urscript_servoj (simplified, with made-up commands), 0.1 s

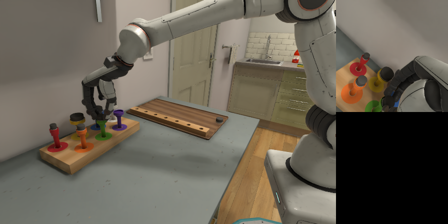R joints -7 24 86 -25 38 14, 781 78 980, 4 0 -100, 99 -11 4, 18, tips 21 48 176, 34 87 178, 8 86 177, -14 61 79, -31 59 72. Torso joints 440. Base. Camera 405 593 1248, 24 -89 -39, -96 -27 3
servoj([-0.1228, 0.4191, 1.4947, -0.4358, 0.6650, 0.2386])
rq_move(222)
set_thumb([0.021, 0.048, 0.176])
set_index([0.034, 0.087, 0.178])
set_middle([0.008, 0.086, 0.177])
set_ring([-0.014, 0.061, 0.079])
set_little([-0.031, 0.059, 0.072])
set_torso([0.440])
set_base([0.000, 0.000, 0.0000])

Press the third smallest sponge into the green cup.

servoj([-0.1234, 0.4178, 1.4877, -0.4353, 0.6759, 0.2319])
rq_move(251)
set_thumb([0.024, 0.075, 0.166])
set_index([0.031, 0.073, 0.173])
set_middle([0.008, 0.072, 0.171])
set_ring([-0.015, 0.061, 0.079])
set_little([-0.030, 0.059, 0.073])
set_base([0.000, 0.000, -0.0003])
